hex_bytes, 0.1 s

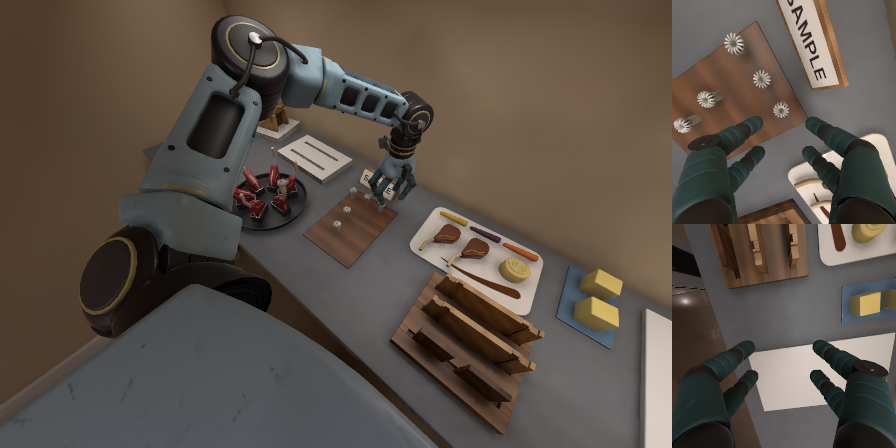R 439 311 -21, 0 100 0, 76 0 65, 59, tips 19 -38 131, 19 38 131, -19 37 131, -19 -37 131. L 147 438 451, -1 100 0, 94 1 34, 43, tips 18 30 131, 19 -30 131, -19 -29 131, -19 29 131. Base. Head 41 52. Camera 529, 0 79 62, 100 0 0

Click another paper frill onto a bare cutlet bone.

8008008008008008007728008008008008008008008008008008008008028098058008008009CE800800800800800800800800800800800800800800800800800
